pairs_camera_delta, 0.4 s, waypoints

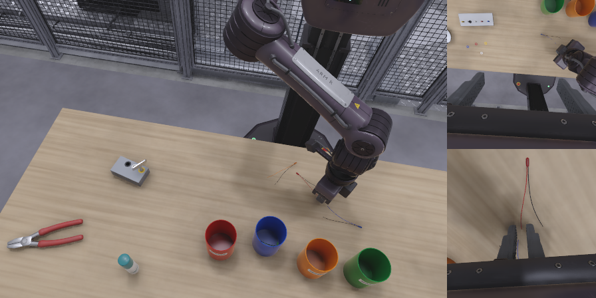R 263 122 828, -2 53 85, 68 -61 40, 14. L 454 -41 476, -2 53 85, -98 -17 8, 110. Camera 782, 2 -53 -85

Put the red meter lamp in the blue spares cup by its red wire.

R: position x=+0 y=+6 z=+11 rotation rx=-0.1 ry=+0.0 rz=+0.0 | L: position x=+0 y=-1 z=+0 rotation rx=+0.0 ry=+0.1 rz=-0.1
